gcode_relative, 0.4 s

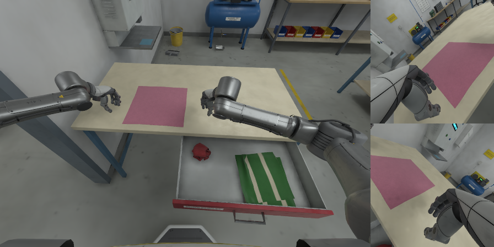R 670 -105 938, 0 0 -100, 97 25 0, 35, tips 14 25 134, 25 76 135, 7 76 135, -11 77 131. L 692 362 937, 0 0 -100, -94 34 0, 35, tips 14 -25 134, 25 -76 135, 7 -76 136, -11 -76 132. Base. Head 0 50. Camera 134 4 1482, 64 0 -77, 0 -100 0

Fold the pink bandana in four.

T1 G91 G1 X-0.1 Y-0.4 Z0.1 A0.0 B0.0 C0.0 S35.1
T2 G91 G1 X0.0 Y-0.3 Z0.3 A0.0 B0.0 C0.0 S35.9
M100 (base) 48.6 55.3 -1.2
